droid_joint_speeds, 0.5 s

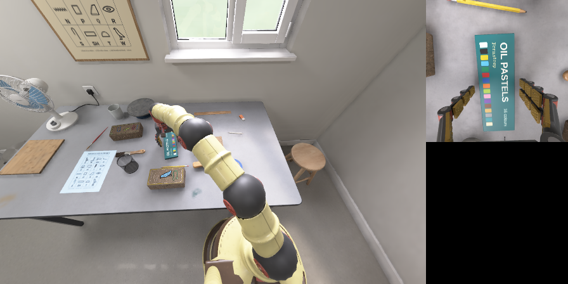R joints -36 47 20 51 1 62 24, 655 459 27, -1 0 -100, -20 98 0, 108. Torso joints 69. Base. Head -3 53. Camera 53 193 812, 60 -3 -80, -5 -100 0

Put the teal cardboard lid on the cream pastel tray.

[0.00, -0.35, 0.05, 0.25, 0.00, 0.05, 0.00, 0.19, 0.000, 0.000, 0.000, 0.000, 0.00, 0.00]
